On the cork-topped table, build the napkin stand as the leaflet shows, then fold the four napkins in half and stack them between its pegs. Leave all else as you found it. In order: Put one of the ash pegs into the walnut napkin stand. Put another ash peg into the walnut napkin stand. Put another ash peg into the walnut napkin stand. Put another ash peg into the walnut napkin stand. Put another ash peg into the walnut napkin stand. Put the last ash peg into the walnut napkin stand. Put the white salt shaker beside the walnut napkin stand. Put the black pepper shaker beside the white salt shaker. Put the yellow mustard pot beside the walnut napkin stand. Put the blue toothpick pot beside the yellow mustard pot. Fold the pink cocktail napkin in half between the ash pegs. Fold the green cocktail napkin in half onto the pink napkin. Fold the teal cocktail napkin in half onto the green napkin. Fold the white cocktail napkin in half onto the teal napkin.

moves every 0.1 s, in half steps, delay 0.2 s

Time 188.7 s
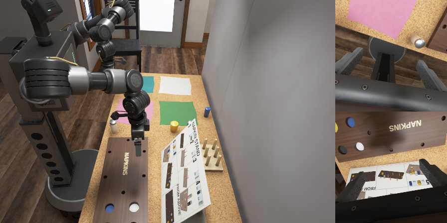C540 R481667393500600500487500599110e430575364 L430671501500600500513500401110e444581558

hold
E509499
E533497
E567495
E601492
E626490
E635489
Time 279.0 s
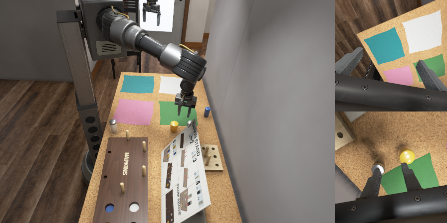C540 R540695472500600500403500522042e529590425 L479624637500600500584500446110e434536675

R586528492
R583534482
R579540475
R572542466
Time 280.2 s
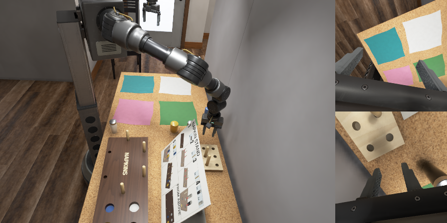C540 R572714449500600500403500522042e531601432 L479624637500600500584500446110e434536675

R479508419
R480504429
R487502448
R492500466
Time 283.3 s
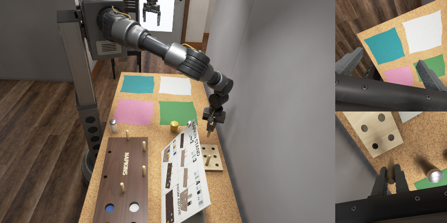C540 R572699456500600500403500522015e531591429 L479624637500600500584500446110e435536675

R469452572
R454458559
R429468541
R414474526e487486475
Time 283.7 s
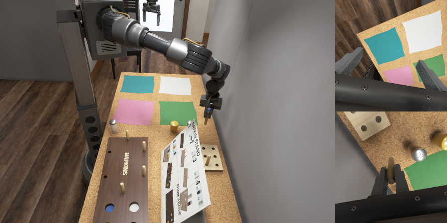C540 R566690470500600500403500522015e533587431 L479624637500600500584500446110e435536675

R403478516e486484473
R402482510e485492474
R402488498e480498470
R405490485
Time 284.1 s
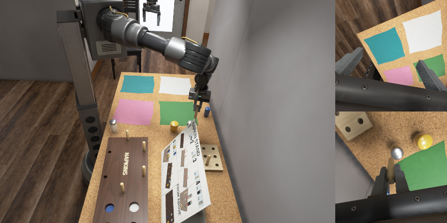C540 R549685474501600500403501522015e530584426 L479624637500600500584500446110e434537675

R404496475
R403496468
R404496466
R403496464
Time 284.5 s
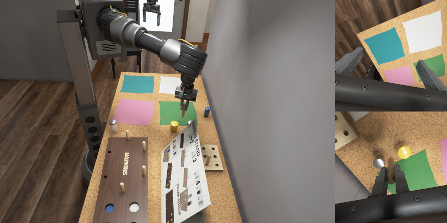C540 R531684471500600500403500522015e525585418 L479625637500600500584500446110e435536675

R406498465
R407500462
R414502454
R419504442
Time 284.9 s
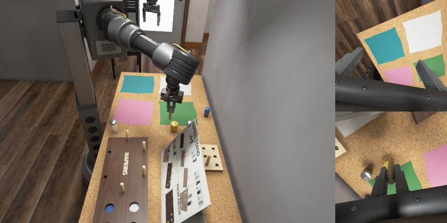C540 R513683464500600500403500522015e517587410 L479624637500600500584500446110e435536675

R424506435
R426508430
R426508430
R427506432
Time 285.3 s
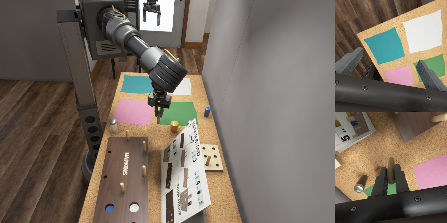C540 R497685453500600500403500522015e503587398 L479624637500600500584500446110e435536675

R425506433
R424506431
R426508430
R429508431e391446470
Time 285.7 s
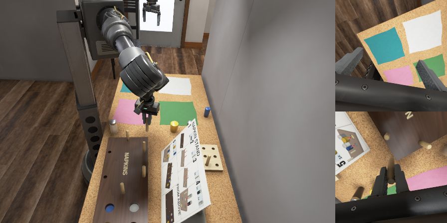C540 R483686440500600500403500522015e480581387 L479624637500600500584500446110e435536675

R434512428
R437514424
R440518423
R438520422
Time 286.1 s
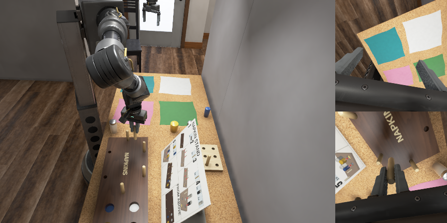C540 R470688426500600500403500523015e460572382 L479624637500600500584500446110e434536675

R440520421e400480502
R440520421e400490506
R438520422e411494510
R438520422e425494511
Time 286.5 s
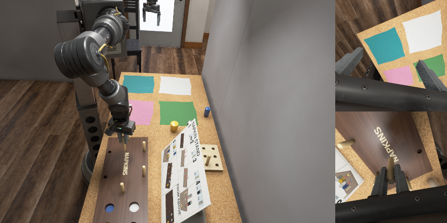C540 R458692411500600500403500522015e441568383 L479624637500600500584500446110e435536675

R440520423e412502516
R443520423e399520522
R448530432e396542526
R457538446e406558527
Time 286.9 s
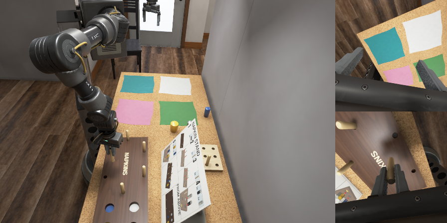C540 R447696396500600500403500522015e424568386 L479624637500600500584500446110e434536675

R474548466e425572525
R488552486e443580525
R498544496e464566518
R501528502e480544513
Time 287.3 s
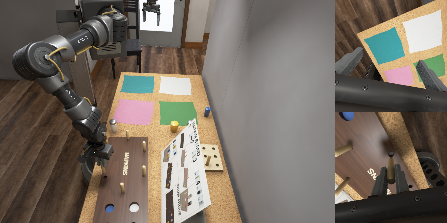C540 R440705389500600500403500522015e409581391 L479624637500600500584500446110e435536675

R500512500
hold
hold
R500500500
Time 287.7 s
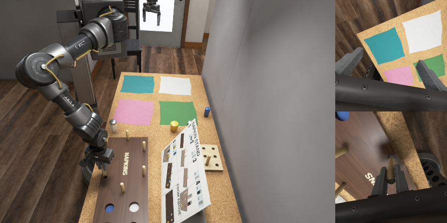C540 R440709389500600500403500522015e406587393 L479624637500600500584500446110e435536675

hold
R500502500
R500506500
R500510500e494518505
R502512499
R500510500
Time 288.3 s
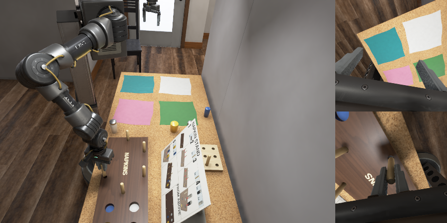C540 R440709389500600500403500522015e406588393 L479624637500600500584500446110e435536675

R500510500e496516505
R500510500e490516507
R500512500e490516507
R500512500e494514505
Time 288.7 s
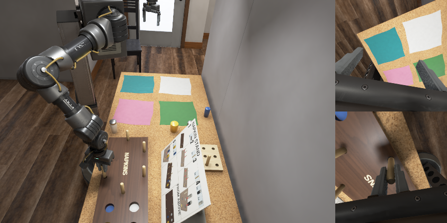C540 R440712389500600500403500522015e404592394 L479624637500600500584500446110e434536675

R500512500e496514505
R500510500e496514505
R500512500e496514505
R500512500e496518506
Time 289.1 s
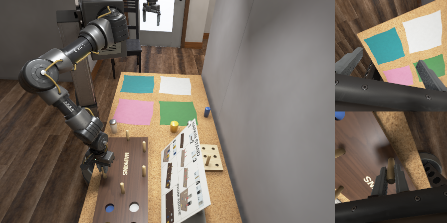C540 R440714389500600500403500522015e404594395 L479624637500600500584500446110e434536675

R499512498e496518506
R499510498e496516506
R502510499e496518506
R502510499
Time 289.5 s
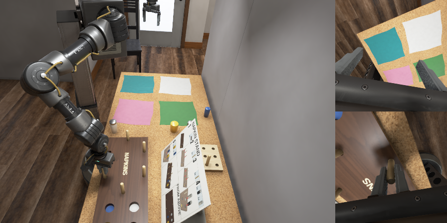C540 R440716389500600500403500522015e403598396 L479624637500600500584500446110e435536675

R501514497
hold
R499500498
hold
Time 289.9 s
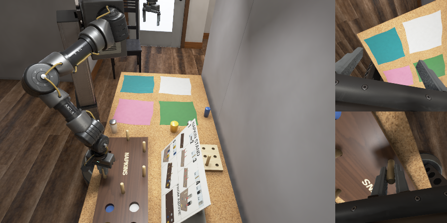C540 R441717389500600500403500522015e403599397 L479625638500600500584500446110e435536675

hold
R502500499
hold
hold
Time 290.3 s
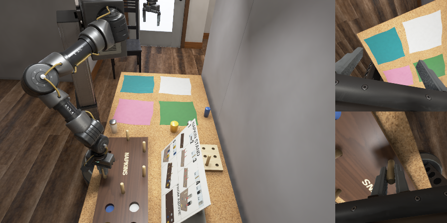C540 R440717388500600501403500522015e402598397 L479624637500600500584500446110e435536675

R500500500500500500527
hold
hold
hold
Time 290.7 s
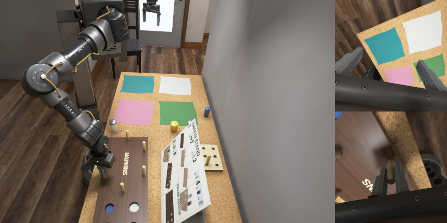C540 R441717389500600500403500522020e403598397 L479624637500600500584500446110e435536675

hold
R500500500
hold
hold
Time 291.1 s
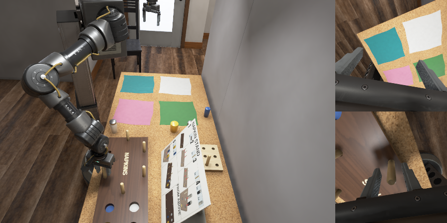C540 R441716389500600500403500522042e402598397 L479624637500600500584500446110e435536675

hold
R500492500
R500482500
R498466501e502460490
